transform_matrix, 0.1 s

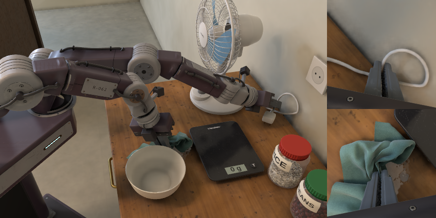R 403 294 20, 22 26 -94, 93 25 28, 4. L 631 656 40, 49 71 -50, 85 -29 43, 5. Camera 729 -243 711, -40 65 -65, 85 53 0
right matrix: -0.305 0.927 0.217 0.403 0.934 0.247 0.257 0.294 0.184 0.281 -0.942 0.020; gripper: 0.004
left matrix: -0.161 0.854 0.494 0.631 0.639 -0.292 0.712 0.656 0.752 0.431 -0.499 0.040; gripper: 0.005

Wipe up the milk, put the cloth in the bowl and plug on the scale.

right matrix: -0.364 0.906 0.214 0.402 0.906 0.292 0.307 0.306 0.216 0.306 -0.927 0.018; gripper: 0.006
left matrix: -0.163 0.854 0.495 0.631 0.638 -0.292 0.712 0.656 0.752 0.432 -0.497 0.040; gripper: 0.000
